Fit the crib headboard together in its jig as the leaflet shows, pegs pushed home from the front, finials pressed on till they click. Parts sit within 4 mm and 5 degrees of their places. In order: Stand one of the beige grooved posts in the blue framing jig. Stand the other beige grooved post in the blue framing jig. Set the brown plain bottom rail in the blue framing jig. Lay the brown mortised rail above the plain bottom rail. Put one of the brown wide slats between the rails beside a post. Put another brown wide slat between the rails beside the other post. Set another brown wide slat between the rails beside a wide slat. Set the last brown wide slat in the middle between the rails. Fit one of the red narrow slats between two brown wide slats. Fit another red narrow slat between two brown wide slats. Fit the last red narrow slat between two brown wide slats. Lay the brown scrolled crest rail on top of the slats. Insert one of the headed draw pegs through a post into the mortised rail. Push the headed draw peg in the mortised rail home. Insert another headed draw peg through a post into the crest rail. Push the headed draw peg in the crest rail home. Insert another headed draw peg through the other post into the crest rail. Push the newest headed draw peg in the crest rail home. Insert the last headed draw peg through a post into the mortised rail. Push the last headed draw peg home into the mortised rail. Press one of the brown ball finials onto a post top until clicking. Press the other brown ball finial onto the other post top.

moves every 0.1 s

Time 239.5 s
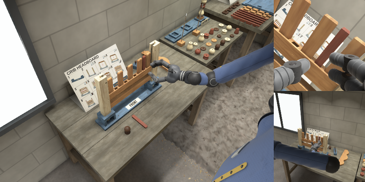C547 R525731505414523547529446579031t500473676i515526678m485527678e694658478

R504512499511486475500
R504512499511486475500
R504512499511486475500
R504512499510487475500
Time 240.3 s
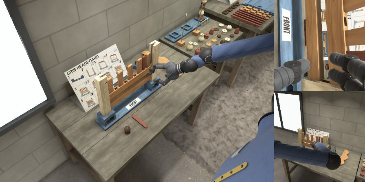C547 R529744505431565531455428552031t500473676i515526678m485527678e694650479

R502513498511487475500e472503515
R502513497511487475500
R502513497510488476500
R501512497510489477500
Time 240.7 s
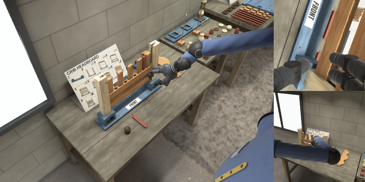C547 R530750504449580532425441530031t500473676i515526678m485527678e682652485

R501510497509491480500
R500507497507493485500
R500503498504496490500
R500501498
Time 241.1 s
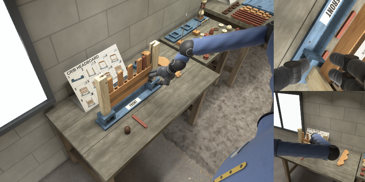C547 R531753504461585535413454517031t500473676i515526678m485527678e670653490

hold
hold
R499498498
hold
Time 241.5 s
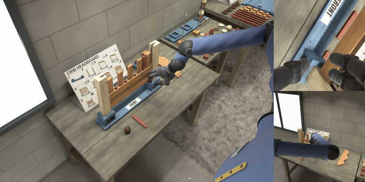C547 R531753504462586535413454518031t500473676i515526678m485527678e669653490

B500501500
B501507500
B502518500
B503532500
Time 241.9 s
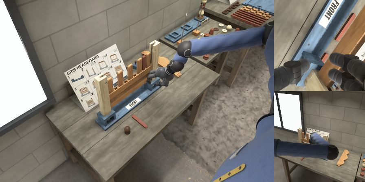C547 R528753501462586535413454518031t500473676i515526678m485527678e666653488

B504544500
B505554500
B505561500
B505564500
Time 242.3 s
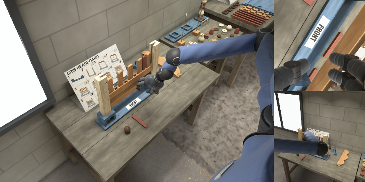C547 R511753484462586535413454518031t500473676i515526678m485527678e651653473

B506565501
B506562501
B505557501
B504548500
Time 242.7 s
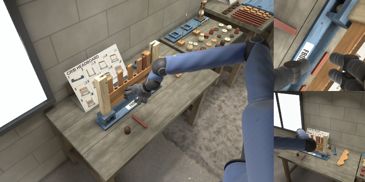C547 R493753466462586535413454518031t500473676i515526678m485527678e633653454

B504537500
R502499500 B503525500
hold
hold
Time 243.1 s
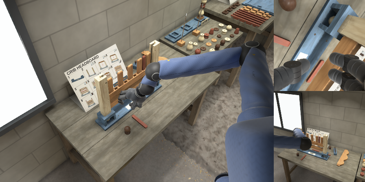C547 R487753460462586535413454518031t500473676i515526678m485527678e626653446

hold
hold
hold
hold
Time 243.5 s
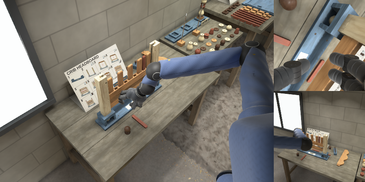C547 R487753460462586535413454518031t500473676i515526678m485527678e626653446

hold
hold
hold
R502501500500495497500
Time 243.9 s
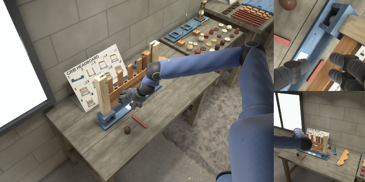C547 R488753460462586535413455517031t500473676i515526678m485527678e626653446

R503504501499490494500
R504508502498484491500
R505510502498480488500
R507512504498477486500
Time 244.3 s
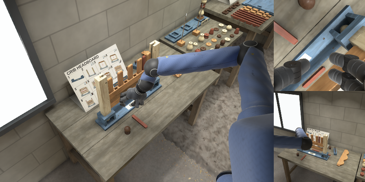C547 R489757461467591524405468495031t500473676i515526678m485527678e624653447

R507513504497476485500
R508515504497476485500
R507516503497475484500e472500508
R508518503497475485500e468499508
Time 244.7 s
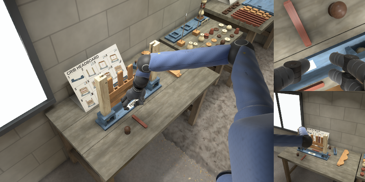C547 R493765463482598511408487462031t500473676i515526678m485527678e615653449

R507519502497476486500e468503507
R509525502496477488500e472508505
R509528501495479490500e474509504
R508524500495483492500
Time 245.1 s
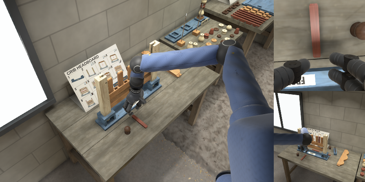C547 R497776464495600501424497435031t500473676i515526678m485527678e604655451

R506517499497488495500
R503509499499494498500
R501502499500498499500
hold
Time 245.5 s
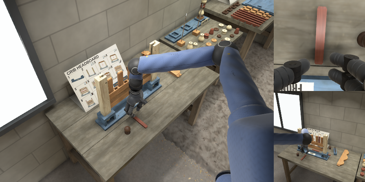C547 R498780464499600498429498429031t500473676i515526678m485527678e600657452

hold
R500508498
R500518498
R500525498
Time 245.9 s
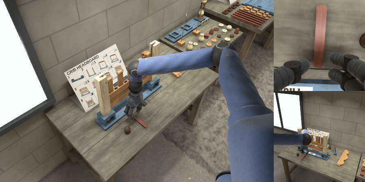C547 R498785464499600498429498429031t500473676i515526678m485527678e599658452

R500525499
R501519499
R501512499
R500507499
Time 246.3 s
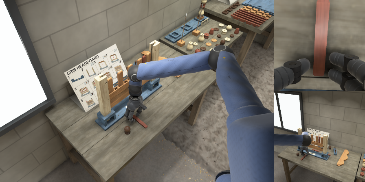C547 R498793464499600498429498429031t500473676i515526678m485527678e597662451

R500505499
R500502499t500500501
Rm500499500
Rt500499501
hold
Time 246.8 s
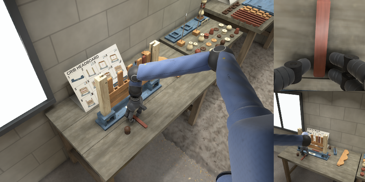C547 R498793464499600499429499429030t500474676i515526678m485526678e597663451

Rt500503501i500496500m500495500
Rt500506501i500493500m500493500
Rt500505499i500496499m500496499
Rt500512496i500492497m500492497
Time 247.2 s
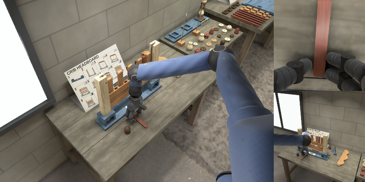C547 R498793465500600499429499429021t500477676i515520677m485521678e597663451

R499503497t500516494i500489496m500489496
hold
R499499497
R499489497i500492498
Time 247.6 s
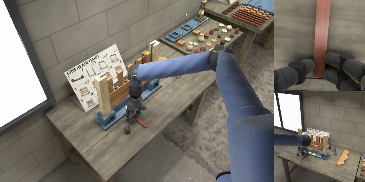C547 R498793464499600499429499429015t500481675i515518677m485518677e597663451

R500476497
R502465496502500503500e516484500
R505461494505500505500
R509466491510500510500
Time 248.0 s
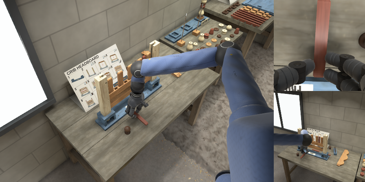C547 R499780463494600504429499429015t500481675i515518677m485518677e604657451

R512474488515500515500
R514478487518500519500
R513477486520499521500
R510474491520499520500
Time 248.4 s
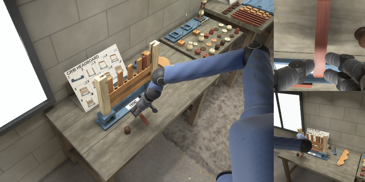C547 R504771459468591528430498428015t500481675i515518677m485518677e630654445

R505472497519500520500
R496466508519500520500
R488459520519500520500
R482453524519499519500
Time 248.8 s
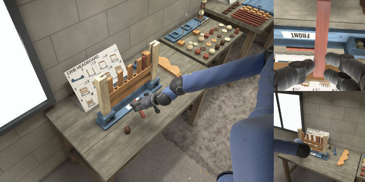C547 R500755464447569549431498428015t500481675i515518677m485518677e649651437

R479452522518499518500
R479453516518500518500
R481456508517500517500i500490497
R483459501517500517500e493510503
